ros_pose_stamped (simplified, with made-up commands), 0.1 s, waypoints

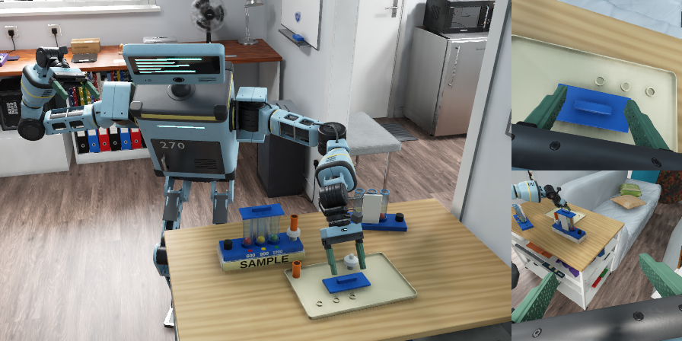R 305 -296 423, 58 69 -42, 81 -53 25, 110. L 675 579 69, 57 23 -79, 37 -93 -1, 78. Base. Camera 1865 409 975, -89 -7 -46, -9 100 1
right_pose: {position: {x: 0.3054, y: -0.2963, z: 0.4225}, orientation: {x: -0.707, y: -0.460, z: -0.513, w: 0.157}}
right_gripper: {position: 0.1100}
left_pose: {position: {x: 0.6748, y: 0.5788, z: 0.0687}, orientation: {x: -0.930, y: -0.176, z: -0.317, w: 0.063}}
left_gripper: {position: 0.0778}
base: {forward: 0.0000, left: 0.0000, turn_left: 0.000}

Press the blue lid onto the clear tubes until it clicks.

right_pose: {position: {x: 0.3053, y: -0.2964, z: 0.4226}, orientation: {x: -0.708, y: -0.460, z: -0.512, w: 0.158}}
left_pose: {position: {x: 0.6740, y: 0.5788, z: 0.0361}, orientation: {x: -0.931, y: -0.173, z: -0.316, w: 0.062}}
base: {forward: 0.0002, left: 0.0002, turn_left: 0.000}
